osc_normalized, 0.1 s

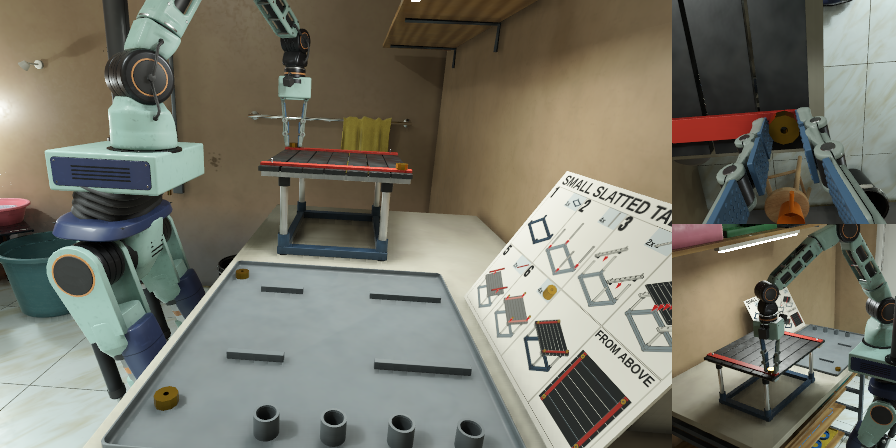R 298 400 249, 0 -1 -100, -98 -18 0, 26. Base. Camera 474 -890 362, -2 96 -28, 100 4 5

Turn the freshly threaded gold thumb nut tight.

[0.000, 0.000, 0.000, 0.001, 0.004, -0.172, 0.47, 0.000, 0.000, 0.000]
